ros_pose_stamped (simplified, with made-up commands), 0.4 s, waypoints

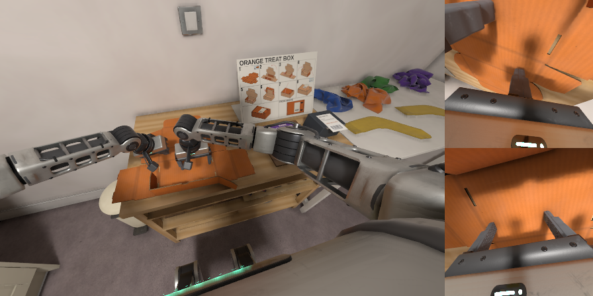R 468 -4 15, 6 0 -100, 1 100 0, 99. L 552 109 29, 41 -29 -87, 10 96 -27, 0. Base. Head -15 50. Camera 113 -20 517, 62 -17 -77, -26 -97 0
right_pose: {position: {x: 0.4681, y: -0.0041, z: 0.0152}, orientation: {x: 0.005, y: 0.999, z: 0.000, w: 0.032}}
right_gripper: {position: 0.0995}
left_pose: {position: {x: 0.5518, y: 0.1094, z: 0.0291}, orientation: {x: 0.019, y: 0.966, z: -0.144, w: 0.215}}
left_gripper: {position: 0.0000}
base: {forward: 0.0000, left: 0.0000, turn_left: 0.000}
head: {pan: -0.263, tilt: 0.872}

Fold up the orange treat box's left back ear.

right_pose: {position: {x: 0.4643, y: -0.0047, z: 0.0026}, orientation: {x: 0.000, y: 1.000, z: 0.002, w: 0.029}}
right_gripper: {position: 0.1000}
left_pose: {position: {x: 0.5528, y: 0.1821, z: 0.0450}, orientation: {x: 0.018, y: 0.975, z: -0.057, w: 0.215}}
